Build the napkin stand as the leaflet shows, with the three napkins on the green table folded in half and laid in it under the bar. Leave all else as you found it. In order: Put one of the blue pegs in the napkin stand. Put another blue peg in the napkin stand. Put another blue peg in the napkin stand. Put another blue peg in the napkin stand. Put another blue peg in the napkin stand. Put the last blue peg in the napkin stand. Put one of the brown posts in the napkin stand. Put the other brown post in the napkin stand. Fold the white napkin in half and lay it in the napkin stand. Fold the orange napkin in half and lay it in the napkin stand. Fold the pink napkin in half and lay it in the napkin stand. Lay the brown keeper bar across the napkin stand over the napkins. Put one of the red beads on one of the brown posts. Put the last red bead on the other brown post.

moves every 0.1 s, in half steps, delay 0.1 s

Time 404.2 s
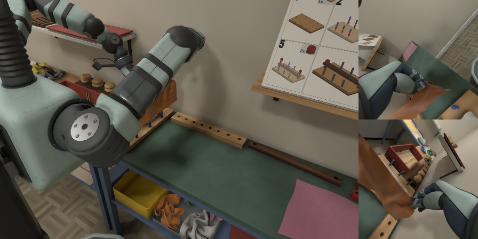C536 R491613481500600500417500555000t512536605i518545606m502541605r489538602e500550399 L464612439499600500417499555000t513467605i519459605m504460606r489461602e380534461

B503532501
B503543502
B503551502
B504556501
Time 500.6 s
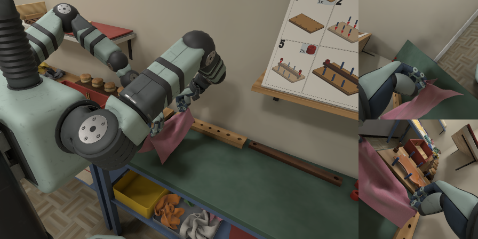C536 R506638460500600500417500555000t517535602i521546605m505535604r490538602e511551392 L480636420500600500416500555000t514465602i523458604m504461606r489462602e407550461

R496480504 L492480503
R494476506 L492478503
R492474509 L490474504
R490472510 L490472507
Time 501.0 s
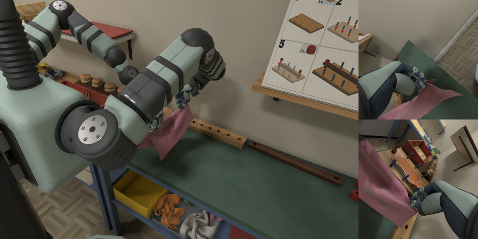C536 R506633461500600500417500555000t517535602i521546605m505535604r490538602e510549392 L479632421500600500416500555000t514465602i523458604m504461606r489462602e404546461

R489472511 L487470510
R490472513 L487472510
R489472514 L489472511
R489474514 L487474513
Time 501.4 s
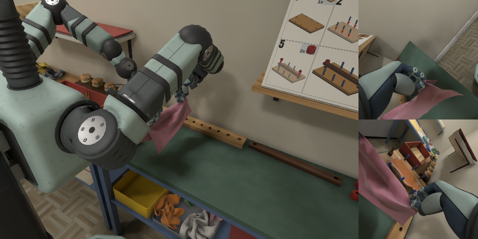C536 R504627465500600500417501555000t517535602i521546605m505535604r490538602e508547392 L476626423500600500416500555000t514465602i523458604m504461606r489462602e399543461

R489476514 L487474513
R489476517501500501500 L487474513e477496506
R489474517 L487472516
R489476514 L487474516
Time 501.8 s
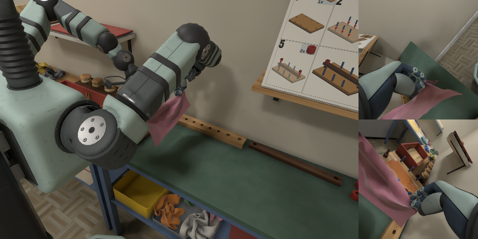C536 R502622469500600500417500555000t517535602i521546605m505535604r490538602e507547393 L474620427500600500416500555000t514465602i523458604m504461606r489462602e393541461

R489476514 L487476513
R489478514 L487478510
R492480511 L490478510
R492482509 L492482509
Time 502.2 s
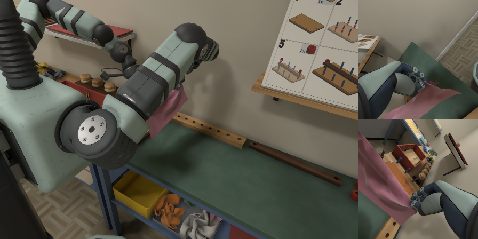C536 R500617472500600500417500555000t517535602i521546605m505535604r490538602e506547395 L472615430500600500416500555000t514465602i523458604m504461606r489462602e389538461

R493484507 L493484507
R494488506i496485493 L494488506
R496492504 L496492504
R497494503 L497494503
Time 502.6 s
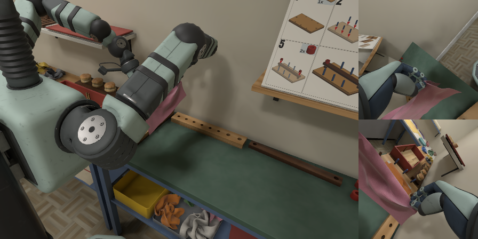C536 R498614474500600500417500555000t517535602i521546605m505535604r490538602e505548395 L470612432500600500416500555000t514465602i523458604m504461606r489462602e387537461

R497496500 L497496500
hold
hold
hold
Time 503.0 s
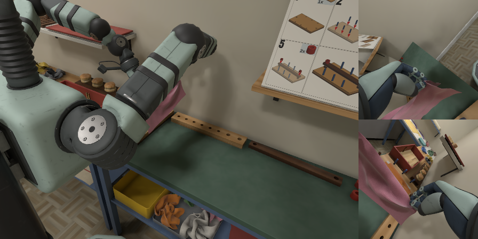C536 R498614475500600500417500555000t518535602i522545605m505534603r490538602e505548395 L470611432500600500416500555000t514465602i523458604m504461606r489462602e386537461

hold
hold
R500498497 L500498497
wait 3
R500502494 L501502496
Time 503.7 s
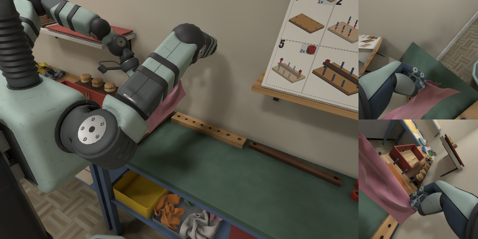C536 R498614475500600500417500555000t518535602i522545605m505534603r490538602e505548395 L470611432500600500416500555000t514465602i523458604m504461606r489462602e386537461

R500506492 L503508491
R501512490 L506512489
R504516487 L508514486
R507520484 L511518483
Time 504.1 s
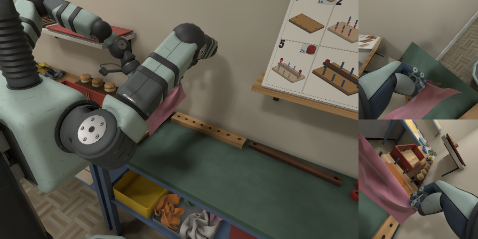C536 R499617473500600500417500555000t518535602i522545605m505534603r490538602e506548395 L472614430500600500416500555000t514465602i523458604m504461606r489462602e389538461

R506522483 L513522482
R504524482 L514524480
R506524483 L514524480
R507524482 L513524482
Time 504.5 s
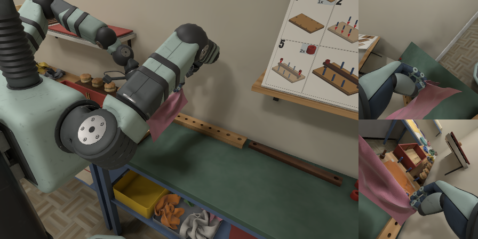C536 R501622470500600500417500555000t518535602i522545605m505534603r490538602e507548394 L475619426500600500416500555000t514465602i523458604m504461606r489462602e395540461

R504524482 L511524480
R506524483 L511522480
R506524483 L513522482
R506524483 L514524480
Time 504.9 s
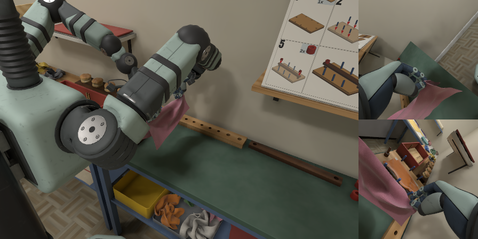C536 R502628466500600500417500555000t518535602i522545605m505534603r490538602e508548393 L478625422500600500416500555000t514465602i523458604m504461606r489462602e401543460

R506526483 L514524480
R506526486 L513524482
R504528487 L510524482
R503528491 L508526483
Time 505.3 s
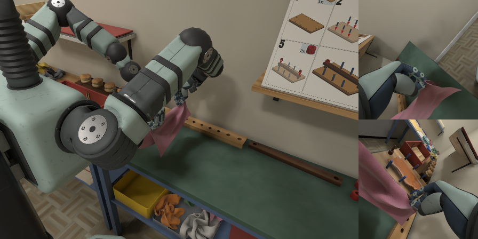C536 R504634463500600500417500555000t518535602i522545605m505534603r490538602e509550393 L482630418500600500416500555000t514465602i523458604m504461606r489462602e407546459

R504526493 L507528487e521526504
R507526493 L504530493e517528506
R511526491 L500532497e516528504
R513524490 L496532499
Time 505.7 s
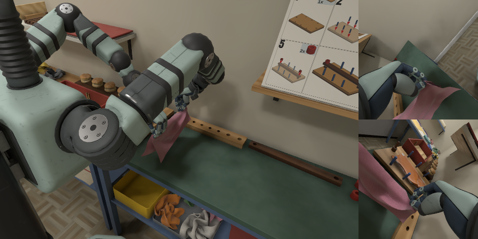C536 R506640462500600500417500555000t518535602i522545605m505534603r490538602e511554394 L483637417500600500416500555000t514465602i523458604m504461606r489462602e411551460

R511522489 L493530501
R510524490 L490530504
R508526491 L489530506
R506526491 L490530504
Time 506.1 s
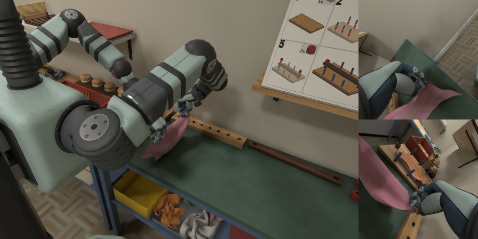C536 R509646460500600500417499555000t518535602i522545605m505534603r490538602e513558394 L481644418500600500416500555000t514465602i523458604m504461606r489462602e412555461

R503524494 L493526501
R501520496 L494522500
R499516496 L496518499
R500512497 L497514500
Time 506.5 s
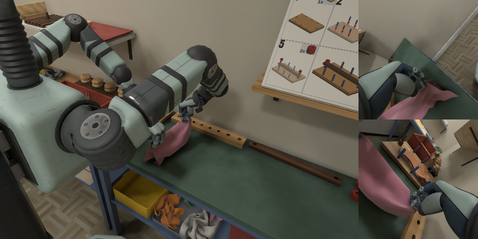C536 R510651459499600500417499555000t518535602i522545605m505534603r490538602e513561395 L481650418500600500416500555000t514465602i523458604m504461606r489462602e413559462

R500508497 L497510500
hold
L499500499
hold
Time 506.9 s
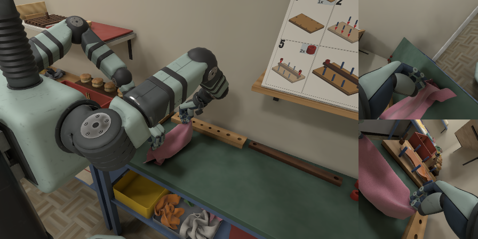C536 R510652459499600500417499555000t518535602i522545605m505534603r490538602e514562395 L481651418500600500416500555000t514465602i523458604m504461606r489462602e413560462

hold
hold
hold
R497498500
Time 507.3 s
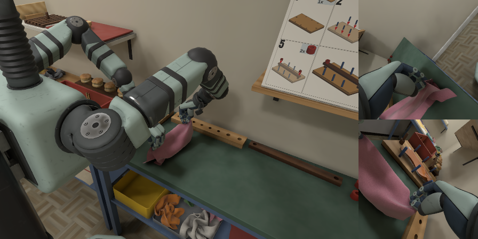C536 R510652459500600500417499555000t518535602i522545605m505534603r490538602e514562395 L481651418500600500416500555000t514465602i523458604m504461606r489462602e413560462

hold
R496498499
hold
hold
hold
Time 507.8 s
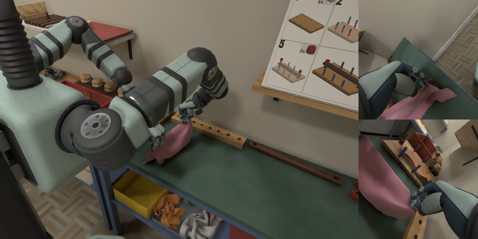C536 R510652459500600500417499555000t518535602i522545605m505534603r490538602e514562395 L481651418500600500416500555000t514465602i523458604m504461606r489462602e413560462

hold
R497502500t498515494i495488495m500499499r500502500
R497504500t496503498i496496497m499508501r499510501
R496506499t495490502i497507500m499520503r499517500
R496508499t495484502i498512499m499520502r499518500
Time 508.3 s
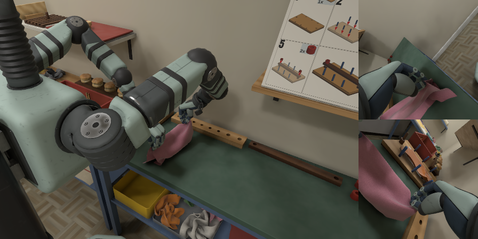C536 R510653459499600500417499555000t517536602i519548605m504539603r489547603e514563395 L481651418500600500416500555000t514465602i523458604m504461606r489462602e413560462

R496508499t495481503i498513500m499518501r501512500
R497504500t498490501i499508500m499511500r501506500
R499500499499500499500t500497500i500502500m500506500
Rm500502501
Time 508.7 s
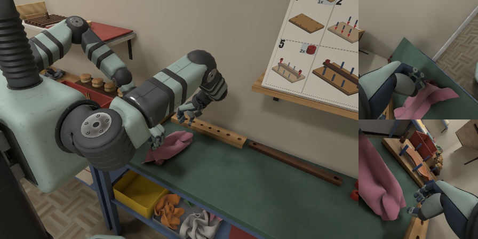C536 R509655459500600500417500555027t512519604i518559605m503559605r490559603e513564396 L481651418500600500416500555000t514465602i523458604m504461606r489462602e413560462

hold
hold
hold
R493504499500504500500
R490510499500506500500
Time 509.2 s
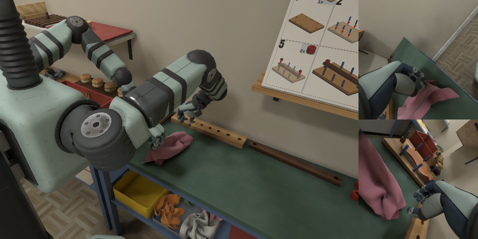C536 R509655459500600499417500556026t513520604i518559605m504559605r490559603e513564396 L481651418500600500416500555000t514465602i523458604m504461606r489462602e413560462

R487512499501508499500
R487512499501508499500
R487512499500508500500
R489512497500508500500
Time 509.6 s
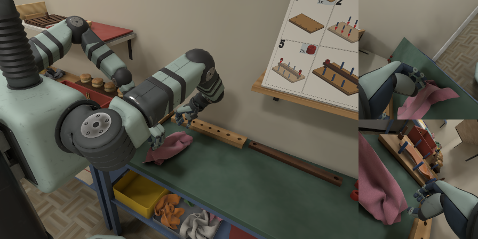C536 R507658459500600500421500561026t513520604i518559605m504559605r490559603e512563397 L481651418500600500416500555000t514465602i523458604m504461606r489462602e413560462

R489514497500508500500
R490514499500508500500
R492518500500506500500
R494522497500504500500
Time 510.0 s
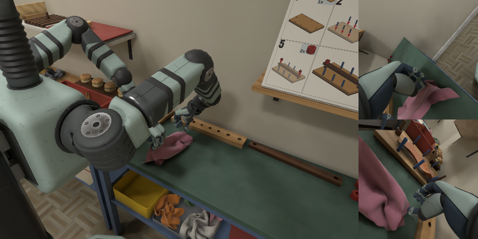C536 R505662459500600500424500565026t513520604i518559605m504559605r490559603e512565398 L481651418500600500416500555000t514465602i523458604m504461606r489462602e413560462

R496524496
R500522497
R500518497
R499514499
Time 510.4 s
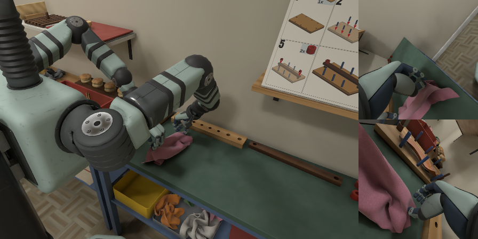C536 R505667459500600500425500566026t513520604i518559605m504559605r490559603e512569398 L481651418500600500416500555000t514465602i523458604m504461606r489462602e413560462

R497508497
hold
hold
hold
Rm500498500r500498500
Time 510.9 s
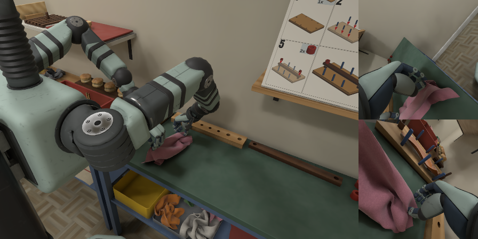C536 R505668459500600500425500566026t513520604i518559605m504559605r490559603e512570398 L481651418500600500416500555000t514465602i523458604m504461606r489462602e413560462

R499500496t500504501i500497501m500495500r500494500
R500502494m500494500
Rt500504500i500495500m500494500r500494499
Rt500505500i500493500m500494500r500494499
Rt500506500i500493500m500494500r500494500
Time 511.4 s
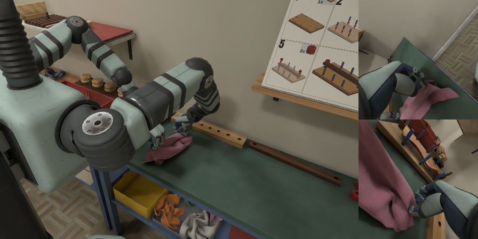C536 R505669458500600500425500566017t513524605i518555606m504552606r490552602e512570398 L481651418500600500416500555000t514465602i523458604m504461606r489462602e413560462

Ri500494500m500494500
Rt500505500i500493500m500494500r500495500
Rt500506500i500493500m500494500r500494500
Rt500506500i500493499m500494500r500494500
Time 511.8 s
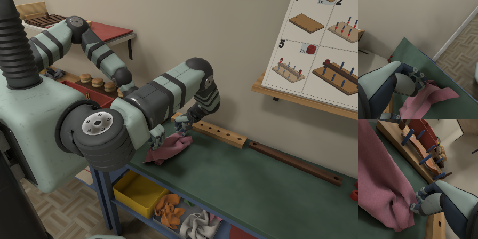C536 R505669458500600500425500566003t513530605i518547606m504545606r489546602e512570398 L481651418500600500416500555000t514465602i523458604m504461606r489462602e413560462

Rt500506500i500493498m500494500r500494500
Rt500507499i499494498m500495499
Rt500509498m500496498
Rt501519493i498490496m501493496
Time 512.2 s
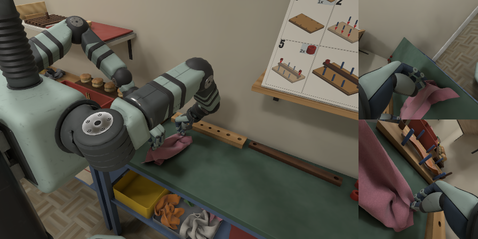C536 R505669458500600500425500566000t513532606i518543606m503541607r489539602e512570398 L481651418500600500416500555000t514465602i523458604m504461606r489462602e413560462

Rt503527488i498484493m501491495
Rt503530485i498482492m501490494
hold
hold
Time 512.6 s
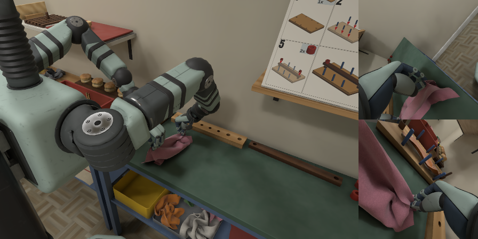C536 R505669458500600500425500566000t513533606i518542606m504540606r489539602e512570398 L481651418500600500416500555000t514465602i523458604m504461606r489462602e413560462

R499494499 L497496500
R499490499 L497494500
R499484499500498500500 L497490500
R499480501 L497488500
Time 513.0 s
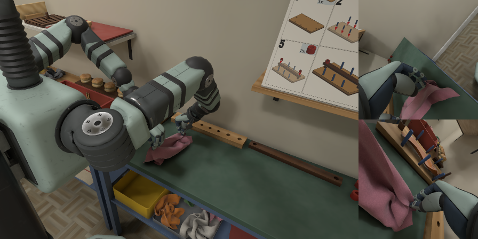C536 R505667458500600500424500565000t513533606i518542606m504540606r489539602e512568398 L481650419500600500416500555000t514465602i523458604m504461606r489462602e413559462

R500474503500498500500 L497486500
R500468503500496500500 L497484500
R499468501500496500500 L497482500
R499468501500496500500 L497480500
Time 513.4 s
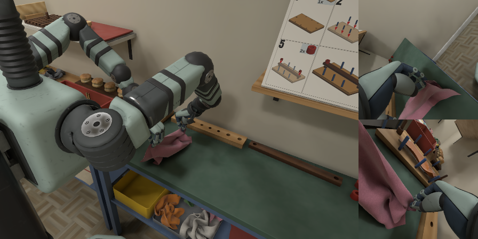C536 R506661459500600500423500564000t513533606i518542606m504540606r489539602e512565397 L480647419500600500416500555000t514465602i523458604m504461606r489462602e411557462

R501468501500496500500 L497480500
R501468501500496500500 L497482500
R500466503501496499500 L497482500
R497468503500496500500 L496482501
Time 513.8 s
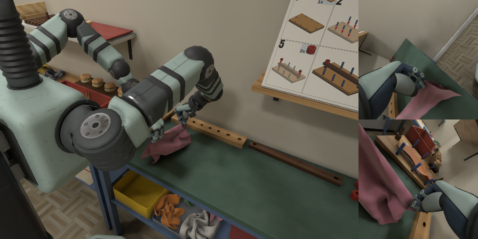C536 R506654460500600500421500561000t513533606i518542606m504540606r489539602e512560396 L480643419500600500416500555000t514465602i523458604m504461606r489462602e410554461

R497468500500496500500 L496482501
R499468501 L497482500
R499466501500498500500e506490491 L497482500
R497468500500496500500 L497480500
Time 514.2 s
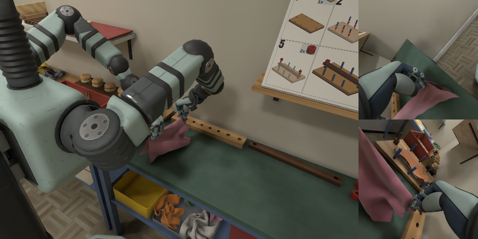C536 R506647461500600500420500560000t513533606i518542606m504540606r489539602e512556395 L480639420500600500416500555000t514465602i523458604m504461606r489462602e408551461

R499468501500496500500 L497480500
R499468501500496500500 L497482500e494500503
R497466503 L496484501e494500503
R497466503500498500500 L499482501
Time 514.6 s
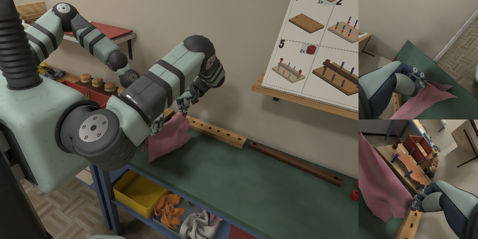C536 R507640461500600500418500557000t513533606i518542606m504540606r489539602e511553393 L480635420500600500416500555000t514465602i523458604m504461606r489462602e407549461

R497470500500498500500 L497482500
R497472500500496500500 L497484500
R497476500 L497486500
R497480500 L497488500
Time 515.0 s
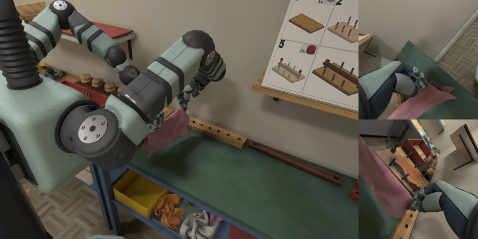C536 R506634462500600500417500556000t513533606i518542606m504540606r489539602e511550392 L480632420500600500416500555000t514465602i523458604m504461606r489462602e405547461

R499484501 L497492500
R499488499500498500500 L497494500
R499492499 L499496499
hold
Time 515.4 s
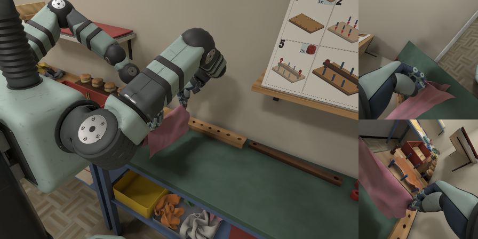C536 R507632462500600500416500555000t513533606i518542606m504540606r489539602e511549392 L479631421500600500416500555000t514465602i523458604m504461606r489462602e405546461

hold
hold
hold
hold
